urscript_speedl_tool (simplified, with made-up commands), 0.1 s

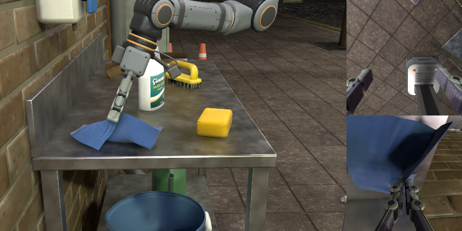R -124 268 851, -37 92 -14, 10 -11 -99, 2. L 310 273 467, 0 100 0, -70 0 72, 106. Camera 1168, 0 31 95, 100 0 0

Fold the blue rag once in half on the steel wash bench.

right: speedl(in_tool([0.046, -0.068, 0.049, 0.19, 0.15, -0.39]), a=5)
right: rq_move(255)
left: speedl(in_tool([0.000, 0.001, 0.000, 0.00, 0.00, 0.00]), a=5)
left: rq_move(0)
